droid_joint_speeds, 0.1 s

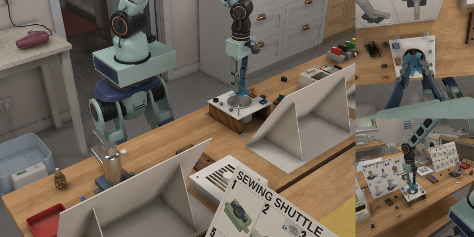R joints -21 24 9 111 -5 46 23, 423 213 146, -1 0 -100, 17 -99 0, 30. Torso joints 418. Base. Camera 1465 -778 921, -70 48 -54, 59 81 -5

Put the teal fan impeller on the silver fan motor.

[-0.01, 0.07, -0.01, 0.03, -0.02, -0.10, 0.02, 1.00, 0.000, 0.000, 0.000, 0.00]
